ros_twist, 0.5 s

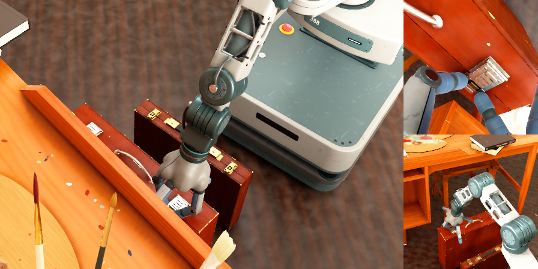R 720 -38 353, 32 -4 -95, 12 99 0, 20, tips 0 -19 158, 125 0 138, 0 20 157, -124 0 138. Camera 1275 294 1459, -55 -28 -79, -57 82 10

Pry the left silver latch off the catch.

twist: {linear: {x: -0.001, y: 0.000, z: -0.001}, angular: {x: 0.00, y: 0.00, z: 0.00}}
gripper: {position: 0.000}
thumb: {thumb_x: 0.000, thumb_y: 0.039, thumb_z: -0.020}
index: {index_x: -0.008, index_y: 0.000, index_z: 0.006}
middle: {middle_x: 0.000, middle_y: -0.055, middle_z: -0.033}
ring: {ring_x: 0.007, ring_y: 0.000, ring_z: 0.006}
